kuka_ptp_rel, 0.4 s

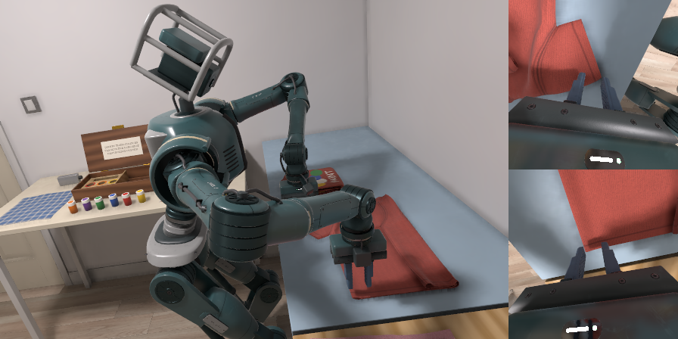R joints 106 68 -122 114 -91 72 -45, 399 -322 842, 0 0 -100, 100 -1 0, 30. L joints 106 8 -117 116 -85 61 13, 308 -10 840, -1 -1 -100, -100 0 1, 30. Torso joints 340. Base. Camera 241 -934 1408, -6 92 -39, 99 0 -15

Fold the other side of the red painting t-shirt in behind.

R: PTP_REL {A1 -0.15, A2 0.10, A3 -0.10, A4 0.00, A5 -0.16, A6 -0.19, A7 -0.06}
L: PTP_REL {A1 -0.20, A2 -0.26, A3 -0.11, A4 -0.07, A5 -0.24, A6 -0.10, A7 0.27}
